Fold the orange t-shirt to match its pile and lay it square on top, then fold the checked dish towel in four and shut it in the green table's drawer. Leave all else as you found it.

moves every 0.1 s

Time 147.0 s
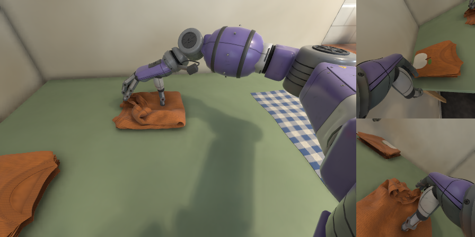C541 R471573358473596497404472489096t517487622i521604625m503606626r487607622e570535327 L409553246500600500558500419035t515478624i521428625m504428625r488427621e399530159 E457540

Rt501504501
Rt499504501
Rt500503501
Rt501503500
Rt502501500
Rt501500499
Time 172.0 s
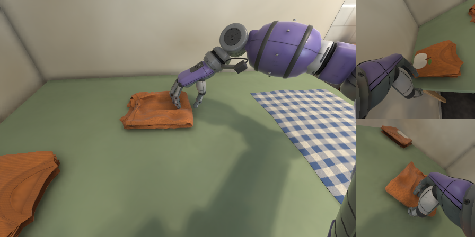C541 R507575356491600500401491492040t515520624i521574625m504574625r488575622e591532314 L409554246500600500558500419035t515478624i521428625m504428625r488427621e399530159 E457540

R500506500
R500509500
R500510500
R500509500
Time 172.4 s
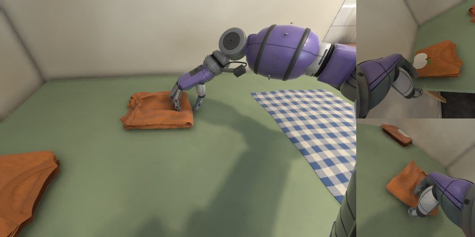C541 R507578356491600500401491492039t515520624i521574625m504574625r488575622e591532314 L409554246500600500558500419035t515478624i521428625m504428625r488427621e399530159 E457540

R500507500
Rm500500501
hold
R500504500
hold
Rm500501502
Ri501500500
Rr500501500
hold
Ri500501500
hold
Rm500502501
hold
Rm500503502r499501500
hold
Ri499501501
Rt500501500m500501501r500500499
Rt500502500i500499500m500499500r500494500
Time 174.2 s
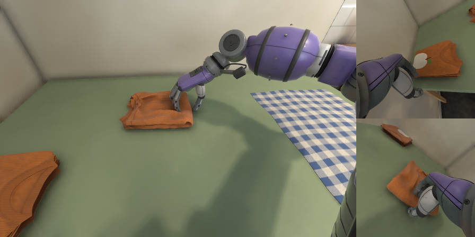C541 R506579356490600500401490492039t515520624i521574626m504574625r487575621e591532314 L409554246500600500558500419035t515478624i521428625m504428625r488427621e399530159 E457540

Rt501509499i500495499m500497500r501493500
R501504501t500502500i500498499m500498500r500499500
Rt500504499i500496499r500496500
Rt500508498i500494499m500497500r500495500
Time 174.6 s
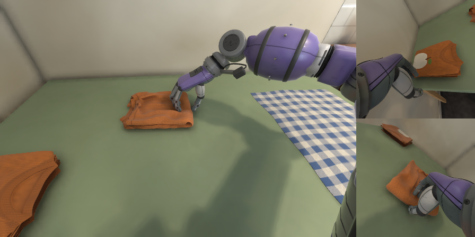C541 R506579356490600500401490492032t515524624i521571625m504572625r487571621e591532315 L409554246500600500558500419035t515478624i521428625m504428625r488427621e399530159 E457540

R501504500t500509498i500493499
Rt501516496i500490498m500495499
R501504500t502518494i500488497m500493499r500497500
Rt502521492i499487496m500491498r500497500
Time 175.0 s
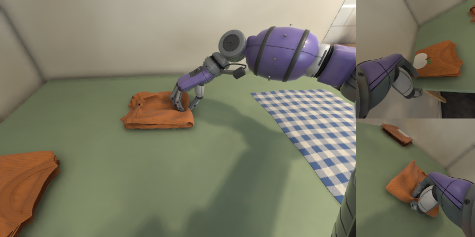C541 R506579356491600500401491492008t516541620i521560623m504567624r487566622e591532315 L409554246500600500558500419035t515478624i521428625m504428625r488427621e399530159 E457540

R501504500i499490497m500492498r500496500
R501505500t501508497i500492498m500494499r500496500
Rt500502500i500494499m500498501r500496500
Rt500499502i500496500r500496500
Rt499496502i500498500m500500501r500496500
Rm500500501r500495500
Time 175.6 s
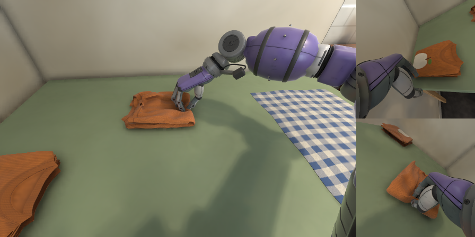C541 R506579356491600500401491492003t516541621i521558624m504561623r487561622e591532315 L409554246500600500558500419035t515478624i521428625m504428625r488427621e399530159 E457540

Rt499497501i500499500
Rt500504499i500496499m500498501
Rt501512496i500492498m500496500r501495498
Rt502521490i499487495m501494498r501494498
Rt502522489i499485494m501493498
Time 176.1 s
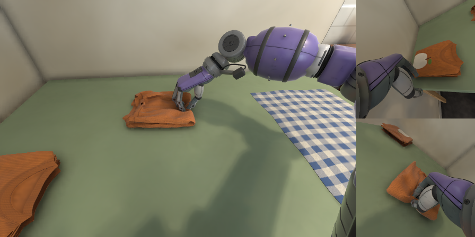C541 R506579356491600500401491492000t516542621i521556624m504558623r488557621e591532315 L409554246500600500558500419035t515478624i521428625m504428625r488427621e399530159 E457540

Rt503522489
Rt503523489r500497499
Ri500483493m500494498r500497499
Rt503524488
Ri499482493m500493498
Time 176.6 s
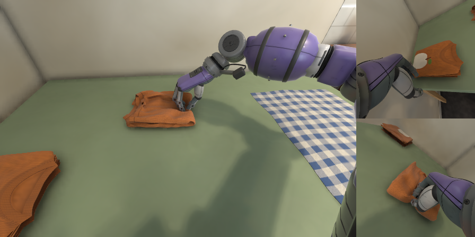C541 R506579356491600500401491492000t517543622i522557625m504557623r488555621e591532315 L409554246500600500558500419035t515478624i521428625m504428625r488427621e399530159 E457540

hold
hold
Rt502525487i498482492m500493497r500498499
Rm500493498
hold
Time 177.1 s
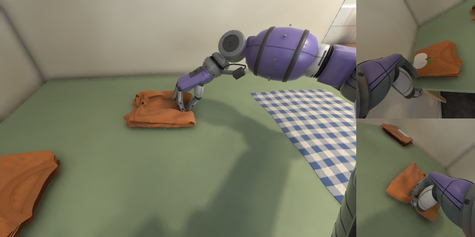C541 R506579356491600500401491492000t518543622i526555625m504556623r488554620e591532315 L409554246500600500558500419035t515478624i521428625m504428625r488427621e399530159 E457540

Rm501493498
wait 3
Rt501525488
hold
Rt501525487m500492497
R501504500
R501502500
R500498501
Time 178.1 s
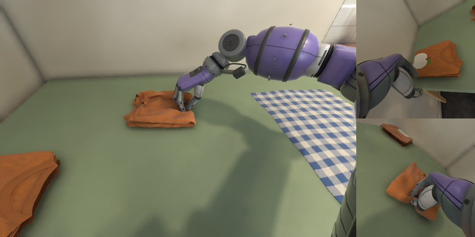C541 R506579356491600500401491492000t517544622i526555625m504555624r488553620e591532315 L409554246500600500558500419035t515478624i521428625m504428625r488427621e399530159 E457540

R499493501499500498500t502525487i493483493
R498488500499501497500
R496483500499501496500i495481492
R496481500500500496500m501492496
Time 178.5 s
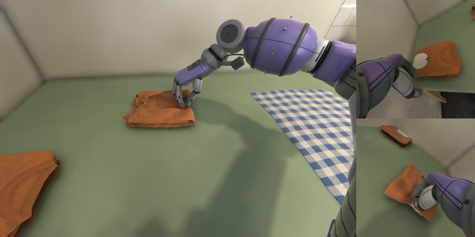C541 R505573356495600499400495493000t515545622i525554625m504555624r488552620e590532316 L409554246500600500558500419035t515478624i521428625m504428625r488427621e399530159 E457540

R495481500500500496500t505525487i497480491m501491496
R494481499500500496500i492483492
R493481499500500495500t504524487i492484493
R491481499501500495500
